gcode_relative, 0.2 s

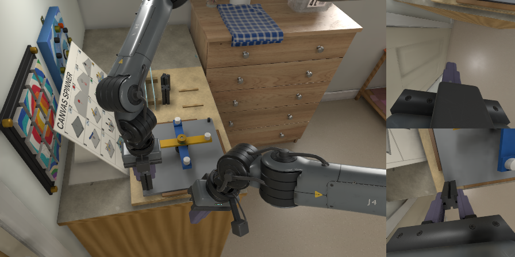R 401 86 924, 0 -1 -100, -100 0 0, 30. L 294 250 965, 37 0 -93, -93 0 -37, 0. Base. Camera 373 506 1572, -16 -65 -74, -98 19 4

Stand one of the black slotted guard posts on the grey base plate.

T1 G91 G1 X0.5 Y-0.2 Z-4.5 A0.0 B0.0 C0.0 S0.3
